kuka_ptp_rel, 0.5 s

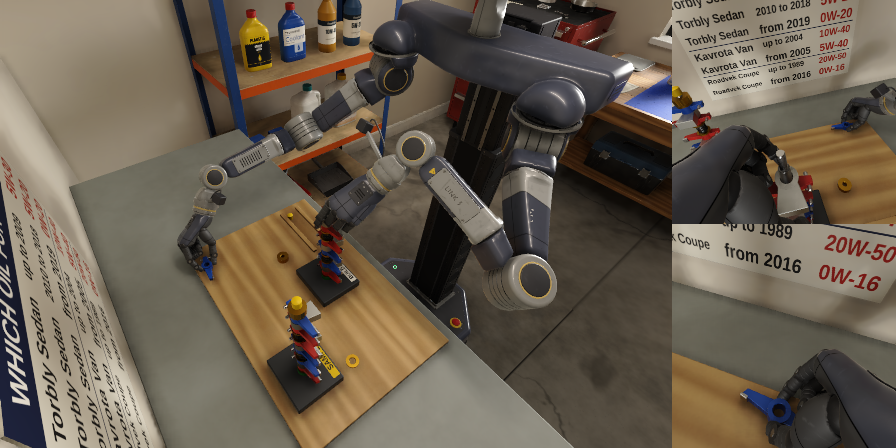R joints 30 56 -52 38 73 -47 -5, 697 -224 27, 0 47 -88, 100 0 0, 11, tips 15 28 124, 16 63 125, 6 44 68, -10 40 61, -21 40 54. L joints 32 68 -70 121 42 -89 90, 448 10 250, 5 -46 -88, -99 -12 0, 41, tips 15 -8 124, 15 -85 126, 7 -43 74, -10 -40 66, -21 -39 60. Torso joints 586. Base. Camera 792 462 808, -43 -55 -72, -79 61 1

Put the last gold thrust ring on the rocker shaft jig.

R: PTP_REL {A1 2.18, A2 1.27, A3 -2.91, A4 4.52, A5 -0.50, A6 -1.60, A7 4.69}
R: GRIP(0.0)
R: SET_middle({middle_x 0.1, middle_y 0.1, middle_z -3.3})
R: SET_ring({ring_x 0.1, ring_y 0.9, ring_z -1.4})
R: SET_little({little_x -0.4, little_y 1.4, little_z -2.9})
L: PTP_REL {A1 1.83, A2 2.09, A3 2.52, A4 0.64, A5 3.83, A6 -0.81, A7 -1.14}
L: GRIP(41.2)
